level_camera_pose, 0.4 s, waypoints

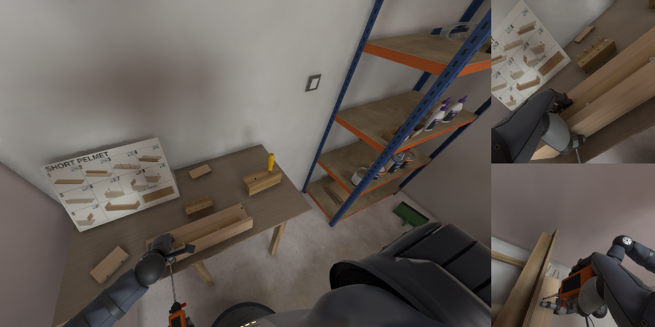R -203 736 13, -43 -3 90, -87 -26 -42, 36, tips 4 20 123, 21 69 125, 5 73 126, -12 76 122, -27 69 109. L -277 720 225, 0 100 0, 41 0 -91, 52, tips 15 -15 124, 21 -82 126, 4 -82 125, -13 -82 121, -27 -88 110. Base. Camera 1602, 0 72 69, 100 0 0
R449684253457497590413474458036t500500500i500500500m500500500r500500500l500500500 L431680306500600500541500409052t500500500i500500500m500500500r500500500l500500500 B500500500

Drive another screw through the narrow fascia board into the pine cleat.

R448684256457497590413474458020t505532491i499486496m500489497r501495499 L431680306500600500541500409037t505450480i499530493m500517496r501507499
